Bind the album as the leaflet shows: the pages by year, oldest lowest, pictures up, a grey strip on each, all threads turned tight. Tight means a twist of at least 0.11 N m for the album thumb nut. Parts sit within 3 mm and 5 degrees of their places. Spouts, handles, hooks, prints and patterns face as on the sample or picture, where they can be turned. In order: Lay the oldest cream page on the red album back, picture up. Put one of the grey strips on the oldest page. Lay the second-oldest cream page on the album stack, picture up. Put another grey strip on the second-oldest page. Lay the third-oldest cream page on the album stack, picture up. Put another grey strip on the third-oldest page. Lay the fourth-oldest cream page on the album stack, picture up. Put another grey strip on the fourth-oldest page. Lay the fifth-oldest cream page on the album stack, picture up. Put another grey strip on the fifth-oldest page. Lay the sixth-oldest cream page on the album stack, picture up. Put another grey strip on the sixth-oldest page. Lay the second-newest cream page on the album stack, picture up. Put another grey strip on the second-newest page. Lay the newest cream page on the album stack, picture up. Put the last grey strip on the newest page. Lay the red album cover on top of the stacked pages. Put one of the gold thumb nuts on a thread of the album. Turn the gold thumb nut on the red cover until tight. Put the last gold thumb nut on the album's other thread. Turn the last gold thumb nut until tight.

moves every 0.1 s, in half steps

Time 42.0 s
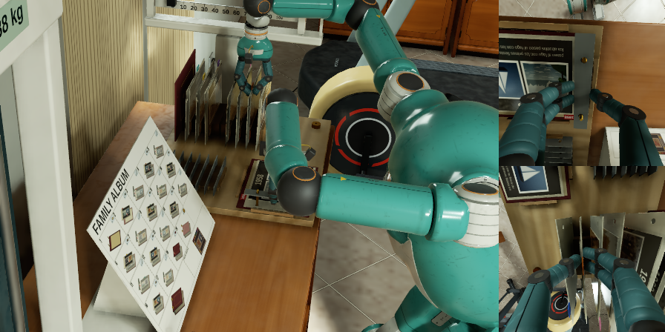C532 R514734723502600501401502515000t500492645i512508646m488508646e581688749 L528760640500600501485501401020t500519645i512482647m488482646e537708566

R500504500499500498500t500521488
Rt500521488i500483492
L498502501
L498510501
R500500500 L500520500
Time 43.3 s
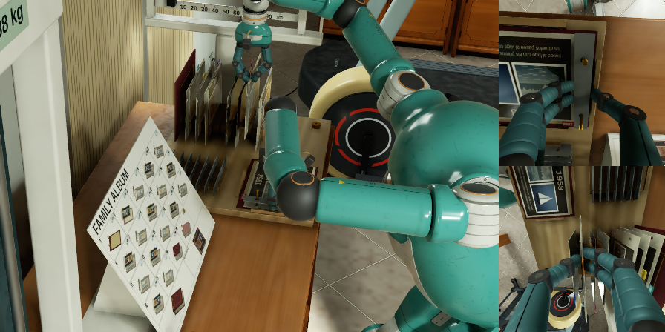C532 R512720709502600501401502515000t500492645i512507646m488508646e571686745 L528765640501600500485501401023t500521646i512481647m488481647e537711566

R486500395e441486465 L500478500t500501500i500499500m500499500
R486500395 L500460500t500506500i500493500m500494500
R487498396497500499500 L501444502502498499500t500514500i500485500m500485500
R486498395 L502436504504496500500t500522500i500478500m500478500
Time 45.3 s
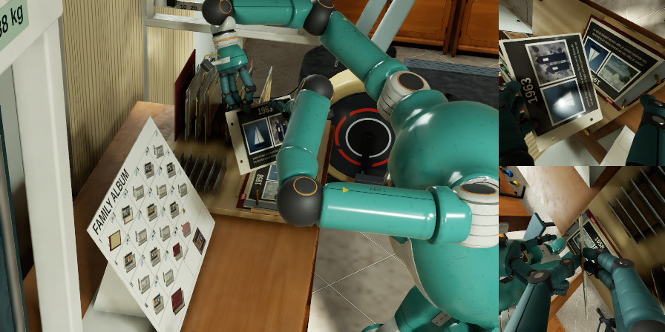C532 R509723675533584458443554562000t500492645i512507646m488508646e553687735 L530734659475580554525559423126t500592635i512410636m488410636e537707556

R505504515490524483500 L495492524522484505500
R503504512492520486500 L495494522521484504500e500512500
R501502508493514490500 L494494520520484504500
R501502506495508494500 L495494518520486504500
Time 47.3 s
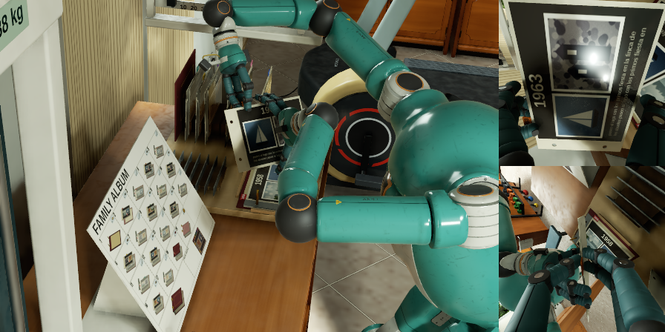C532 R510724678534576445461564566000t500492645i512507646m488508646e557689739 L524740674455558568527581448126t500592635i512410636m488410636e537720562

Lt500487509i500512508m500513508
Lt500487508i500512508m500512508
Lt500498501i500502501m500501501
Lt500495502i500503501m500503501
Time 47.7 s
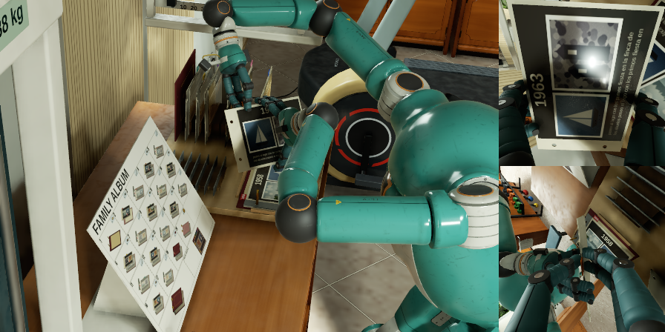C532 R510724678534576445461564566000t500492645i512507646m488508646e557689739 L524740674455558568527581448126t500585640i512416641m488416641e537720562

Lt500488505i500508503m500508503
Lt500485506i500510504m500511504
Lt500485506i500511505m500511505
Li500511505
Lm500511505
hold
R502500499t500516492i500488494m500486494
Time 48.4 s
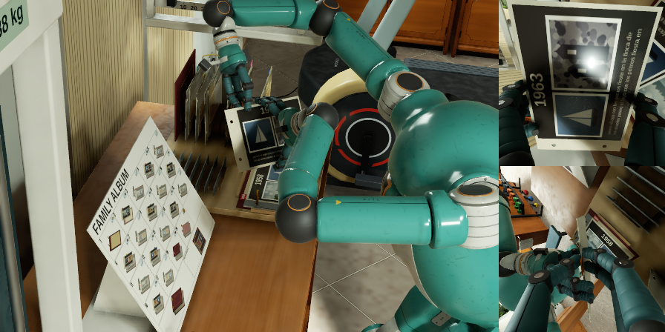C532 R510724678534576445461564566000t500492645i512507646m488508646e557689739 L524740674455558568527582449126t500582641i512417641m488417641e537720562

Rt500505497i500496498m500495498
Rt500499500i500501500m500501500
Rt500498500i500502500m500502500
Rt500498500i500503500m500503500
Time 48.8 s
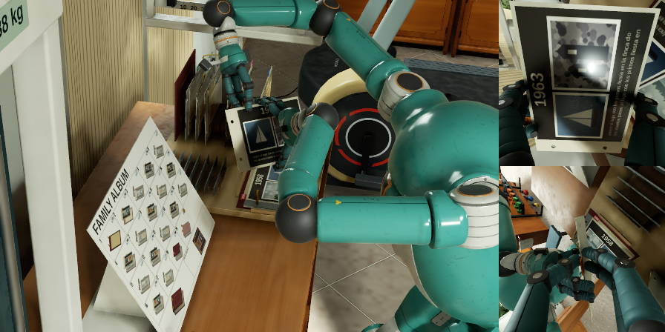C532 R510723678534576445461564566003t500490645i512509646m488510646e557689739 L524740674455558568527582449126t500582641i512418641m488418641e537720562

Rt500497500i500504500m500503500
hold
hold
R499498503t500496500i500504500m500503500
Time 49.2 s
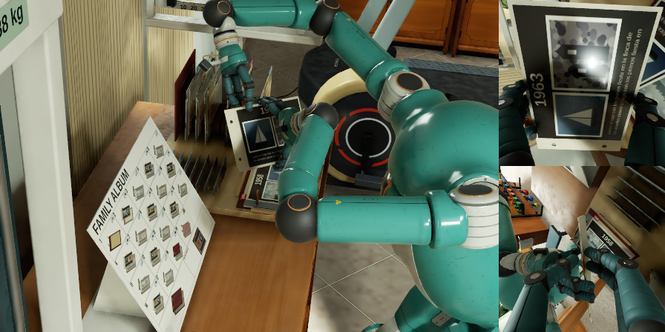C532 R510724677534576445461565566008t500487645i512512646m488513646e557689739 L524740674455558568527581448126t500582641i512417641m488418641e537720562

R493484510t500495500i500504500m500503500
R488470518m500503500
R476462526502496504500i500503501
R465464529502492505500
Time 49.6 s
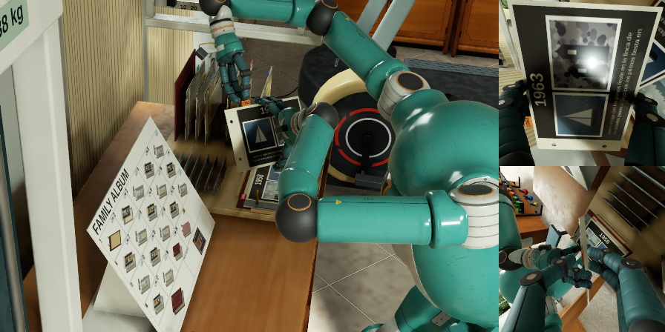C532 R506717682534577446459564566017t500482645i512516646m488516646e556688737 L524740674455558568527581448126t500582641i512417641m488418641e537720562

R451494522508484512500m500501500 L504500498498496495500
R438528514512478517500t500504500i500496500m500496500 L505502498493490490500
R434544510513474518500i500495500 L509502496491486484500
R434546510513472520500t500505500i500495500m500496500 L511504495489482481500
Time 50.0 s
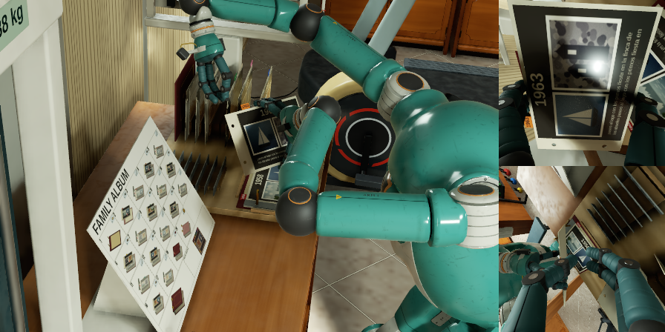C532 R495721686533584457444555562012t500485645i512514647m488514646e546689729 L525740673455564563536577447126t500582641i512417641m488418641e537718565

R436546509514472522500t500503499i500498499 L514504496488478477500
R434546510514474522500t500510496i500492497m500493497 L515504495487476475500
R434544510513474520500t500503499i500497499m500498499 L515504493486476473500
R438544508513474520500t500507497i500494498m500494498 L513506494484476474500
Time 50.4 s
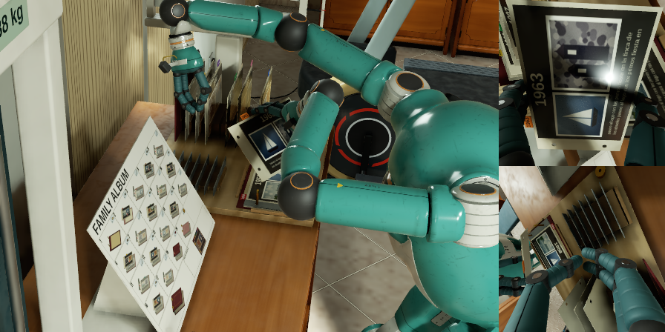C532 R481731688528592472425539553000t500492643i512508645m488509645e536692718 L528742672458577549558564449126t500582641i512417641m488418641e538715572

R445546505512474521500t500495502i500503501m500503501e477506462 L513506494485476476500
R454546505511474519500i500503502m500503502 L512508492485476476500e507482530
R464544503513476518500t500495503i500504502m500503502 L510510493486476473500
R474542501512480517500 L507510492486476473500
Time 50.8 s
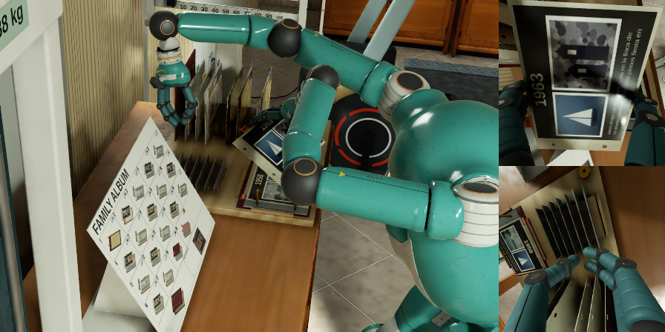C532 R469742690518597486410522539006t500488645i512510646m488511646e532693712 L531744669469590531579543456126t500582641i512417641m488418641e540711579

R482544499511480515500 L507516490484476474500
R488540499508482514500 L505516491485478476500
R492538497508484512500 L503518492485478476500
R494538496508484512500 L502518490485476476500
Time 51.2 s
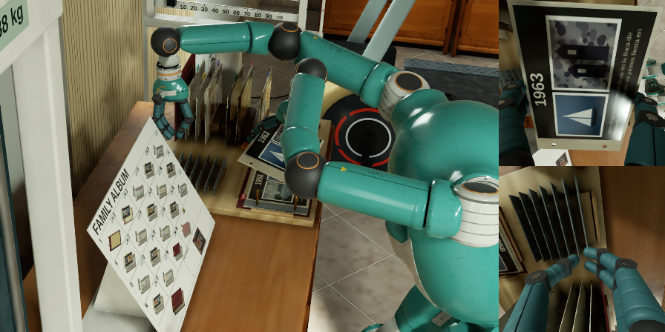C532 R467751690510599495404511527006t500488646i512511647m488511647e532696714 L532748667482597515592522468126t500582641i512417641m488418641e541711586

R496540495509482511500 L501520488485476476500
R496536495509484511500 L500522491487478475500e506494519
R497528497506488508500 L501526493488482479500e504488509
R499520498502492505500 L501528493491486484500e503498507
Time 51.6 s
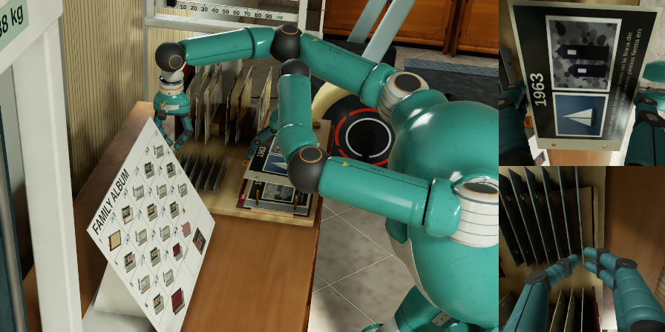C532 R466759689503600501401503516006t500488646i512511647m488511647e533698716 L533753665497600504598503482126t500582641i512417641m488418641e543710590

R499510498502496504500 L500528496494492492500
L499526498
L500516500
L500504500
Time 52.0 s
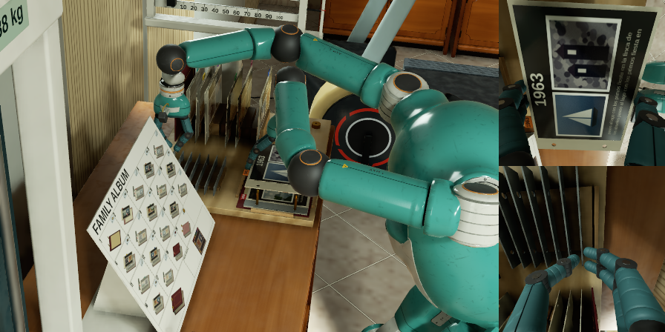C532 R466759689502600502401502515006t500488646i512511647m488511647e533699716 L533758664500600502599501484126t500582641i512417641m488418641e543713590

R500500500
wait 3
L500500500
hold
hold
R500512500 L502504499
R498524501 L502508499503498501500
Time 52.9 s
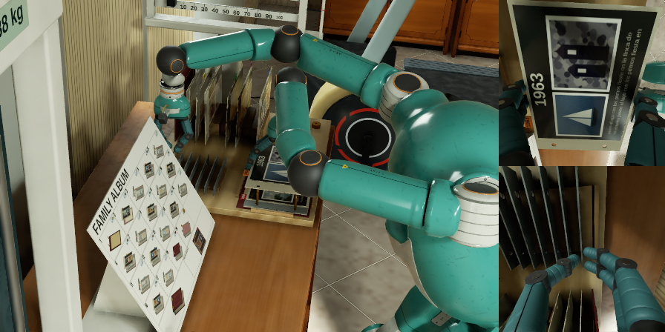C532 R466761689502600501401502515006t500488646i512511647m488511647e533699716 L533758664500600503599501484126t500582641i512417641m488418641e543713590

R498530501 L500510500
R498524501 L500510500
R500514500501500502500 L500510500
Rt500505500i500496500m500496500 L500508500
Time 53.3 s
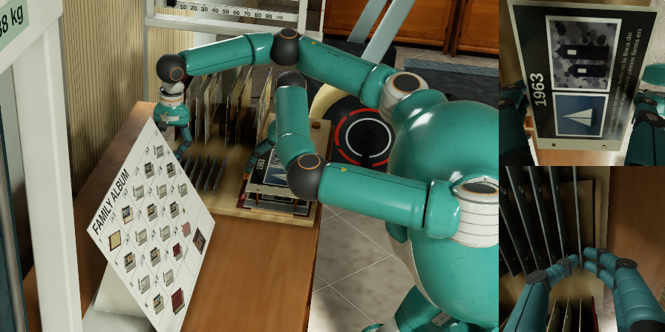C532 R465765689502600502401502515006t500488646i512511647m488511647e533701717 L533760664499600503599501485126t500582641i512417641m488418641e543715589

Ri500495500m500495500 L500508500
Rt500506500i500495500m500495500 L500508500
Rt500504498i500497499m500497499 L500508500
Rt500512493i500491495m500491495 L500508500
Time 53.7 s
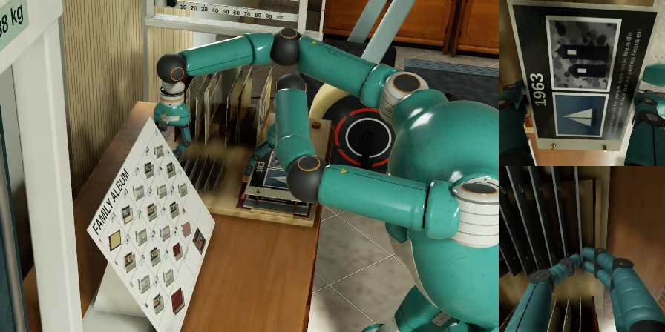C532 R465765689502600502401501515000t500492646i512508647m488508647e533701717 L533762664499600504599501485126t500582641i512417641m488418641e543716589

Rt500520488i500485492m500485492
Rt500522487i500483491m500483491 L500502500
hold
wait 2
L500506500
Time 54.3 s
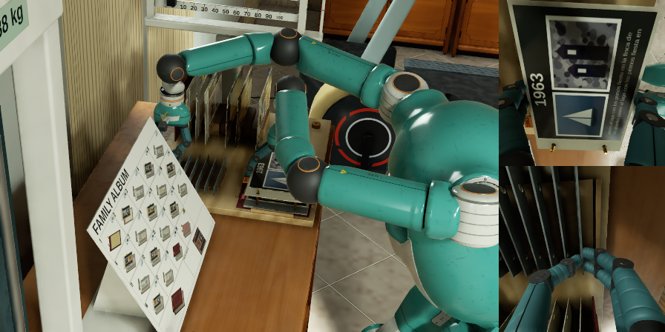C532 R465765689502600502401501515000t500493645i512507646m488507646e533701717 L533763664499600503599501485126t500582641i512417641m488418641e543716589

L500514500
L502516499
L502514499
L500508500
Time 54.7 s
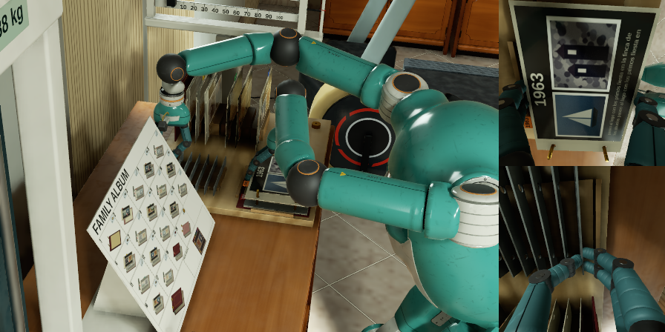C532 R465765689502600502401501515000t500493645i512507646m488507646e533701717 L533766664499600503599501485126t500582641i512417641m488417641e543718589

Lt500491504i500508504m500509504
Lt500497501i500503501m500503501
L500498500t500501499i500499499m500499499
L500496500t500502499i500498499m500498499
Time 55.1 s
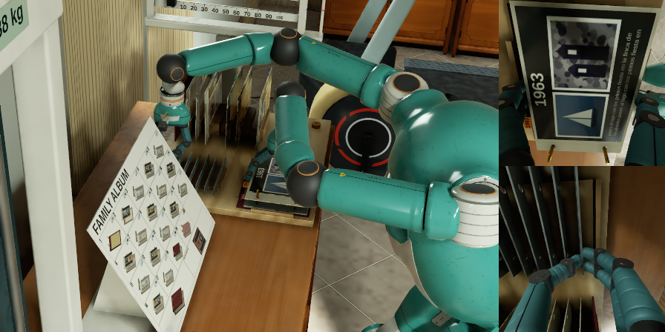C532 R465765689502600502401501515000t500493645i512507646m488507646e533701717 L533766664499600503599501485126t500583640i512417641m488417640e543718589

L500492500t500502498i500497498m500497498
L500478500
R500498500 L500460500500502500500t500498502i500504503m500503502
R500482500 L499444498t500493505i500511507m500510507
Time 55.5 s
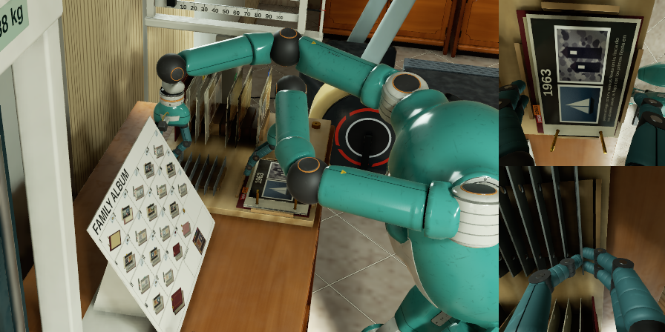C532 R465765689502600502401501515000t500493645i512507646m488507646e533701717 L533761664499600504599501484126t500585639i512415640m488415639e543716589

R500462500 L498436496501502502500t500492506i500512507m500510507
R505446498499502498500e503470497 L500442489504508509500t500490504i500513504m500512505
R514440496498506495500 L499454483509516516500t500491503i500512502m500514503e487474466
R531452491492514488500 L497468477512520517500t500492501i500512501m500512501e484482455
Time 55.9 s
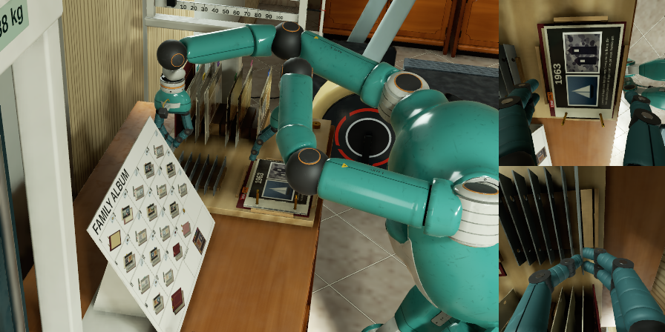C532 R466756689503600501401502516000t500493645i512507646m488507646e534696716 L533750663495600506598506480126t500575645i512429646m488427646e541709586

R546470486488522483500 L497476477513520518500t500496500i500512500m500512500
R555484486487526482500 L497482477511520519500t500496500i500511500m500511500
R555486486487528480500 L495480478512520521500t500490500i500511500m500511500
R554488484487528480500 L493482479513520518500t500490500i500512500m500511500
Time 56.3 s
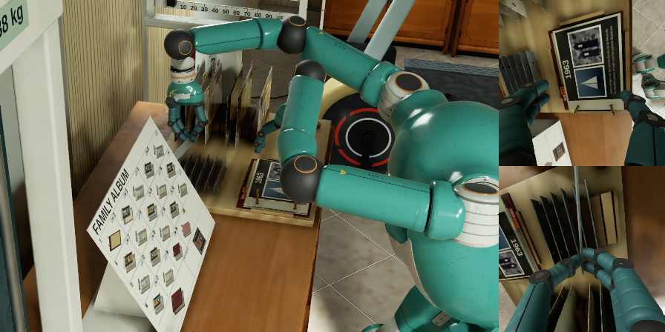C532 R478750685515598490408518534000t500493645i512507646m488507646e537694721 L532744658480596518590525465104t500565646i512445647m488444647e538708575

R554488484487528480500 L489482481513520518500t500490500i500512500m500511500
R556486484487526480500 L486484484511520519500t500492500i500511500m500511500
R556486484487526480500 L485486487511520519500t500492500i500512500m500511500
R554488484487528480500 L480488489513520518500t500491500i500512500m500511500
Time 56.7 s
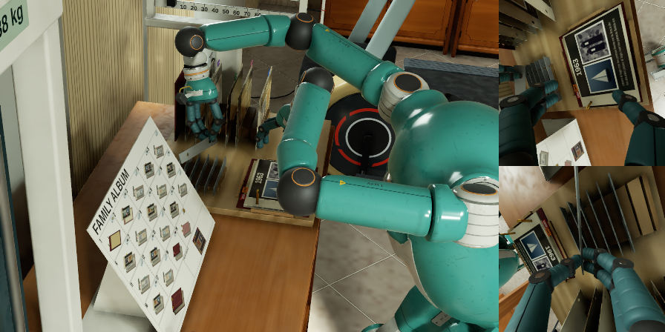C532 R490747681525594476420534550000t500493645i512507646m488507646e542694727 L529741654471591530579541455079t500554646i512459647m488457647e537709565

R554488484487528480500 L476488491513522518500t500490500i500512500m500512500
R554486484487526480500 L473488493512522521500t500490500i500512500m500512500
R557488485487526480500 L470490496512520521500t500490500i500505500m500511500
R557488485487528480500e541492532 L469492499513520518500t500490500i500505500m500506500
